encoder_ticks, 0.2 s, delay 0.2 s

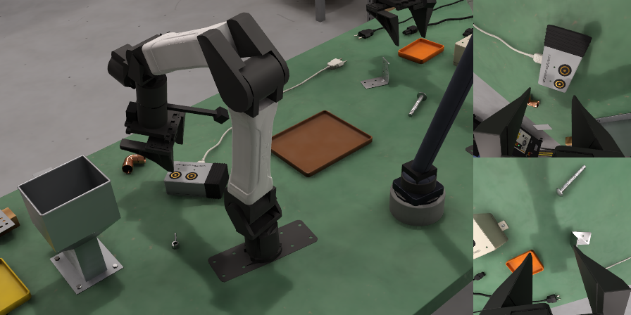R joints 0 30 70 85 89 1, 399 -296 114, -8 3 -100, 1 100 2, 75. L joints -19 -9 120 53 88 34, 314 359 90, 26 6 -96, -78 60 -17, 75. Camera -705 630 828, 75 -30 -59, -44 -89 -11
2047,2386,2840,3019,3056,2055,75,1826,1944,3414,2657,3054,2437,75

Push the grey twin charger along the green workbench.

2047,2386,2840,3019,3056,2055,75,1830,1972,3462,2601,3049,2425,75
